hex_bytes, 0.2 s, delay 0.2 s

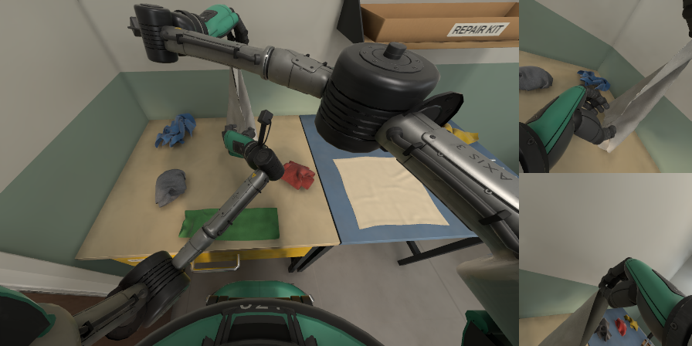R -70 161 535, 35 74 58, 38 -67 63, 0, tips 15 49 120, 22 55 125, 4 54 125, -13 50 122, -28 52 109. L -56 361 457, 12 35 93, 99 0 -12, 36, tips 15 -22 124, 21 -73 125, 4 -73 125, -13 -74 122, -28 -76 110. Base. Head 0 46. Camera 1300, 0 79 61, 100 0 0

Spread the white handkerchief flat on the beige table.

800800800800800800FFF8008008008008008008008008008008008008008008007EA7FC84F7E8804808A1F80082C800800800800800800800800800800800800800800800800800800
